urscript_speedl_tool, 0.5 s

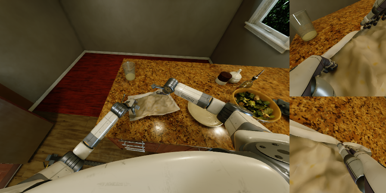R 116 640 435, -12 93 -34, -3 34 94, 29, tips 56 104 74, 27 144 97, 5 153 102, -18 145 97, -40 123 85. L -72 663 382, 29 96 4, -3 5 -100, 96, tips 15 8 123, 21 -104 125, 4 -105 125, -13 -105 122, -28 -102 103. Base. Head -9 53. Camera 1598, 0 80 60, 100 0 0

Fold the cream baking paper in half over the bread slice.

speedl(in_tool([-0.013, 0.018, 0.038, -0.30, -0.06, -0.08]), a=5) # right
rq_move(176) # right
set_thumb([0.000, 0.000, 0.000]) # right
set_index([0.000, 0.000, 0.000]) # right
set_middle([0.000, 0.000, 0.000]) # right
set_ring([0.000, 0.000, 0.000]) # right
set_little([0.000, 0.000, 0.000]) # right
speedl(in_tool([0.000, 0.000, 0.000, 0.00, 0.00, 0.00]), a=5) # left
rq_move(1) # left
set_thumb([0.001, 0.000, 0.002]) # left
set_index([0.000, 0.000, 0.000]) # left
set_middle([0.000, 0.000, 0.000]) # left
set_ring([0.000, 0.000, 0.000]) # left
set_little([0.000, 0.000, 0.000]) # left
set_base([0.000, 0.000, 0.000])
set_head([0.00, 0.00])
